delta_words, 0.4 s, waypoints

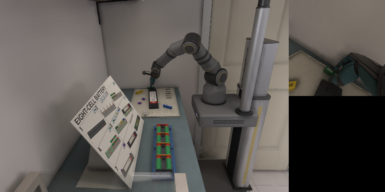R 22 502 1302, -24 97 4, 17 0 99, 10, tips 13 23 105, 13 55 105, 5 36 62. Base. Camera 1389, -2 41 91, 100 6 0

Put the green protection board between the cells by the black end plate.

R down 3 tipaway 0 close 4t500504500i500496500m500500500 B500500500
